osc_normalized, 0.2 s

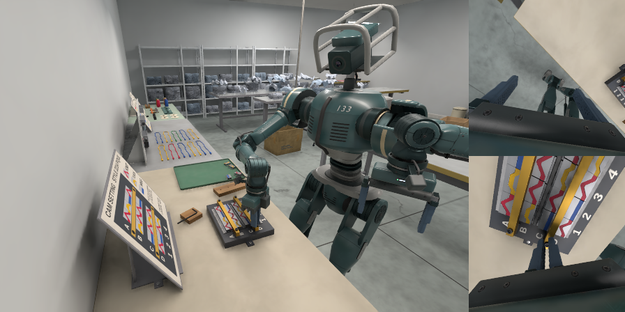R 450 25 57, -1 1 -100, -89 -46 0, 8. L 297 349 233, 1 0 -100, 39 -92 0, 110. Base. Camera 839 556 574, -46 -80 -38, -87 50 0

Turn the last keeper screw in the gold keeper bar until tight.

[0.000, 0.000, 0.000, 0.001, -0.001, -0.023, 0.99, 0.000, 0.000, 0.000, 0.000, 0.000, 0.000, -1.00, 0.000, 0.000, 0.000]
